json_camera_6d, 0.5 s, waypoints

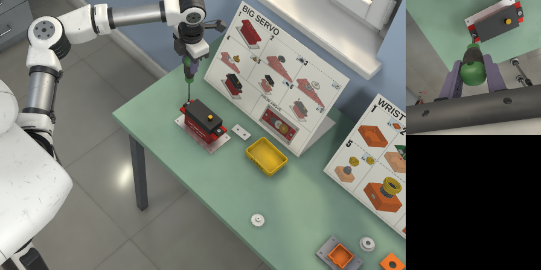R -37 -200 1593, -4 53 85, 54 73 -43, 31. Camera 1494, 5 -54 -84
{"arm": {"position": [-0.037, -0.200, 1.593], "rotation": [0.841, -0.438, 0.317, 0.539, 0.726, -0.427], "gripper": 0.031}}

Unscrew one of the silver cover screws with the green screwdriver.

{"arm": {"position": [-0.037, -0.199, 1.592], "rotation": [0.816, 0.506, -0.279, -0.577, 0.679, -0.455], "gripper": 0.022}}
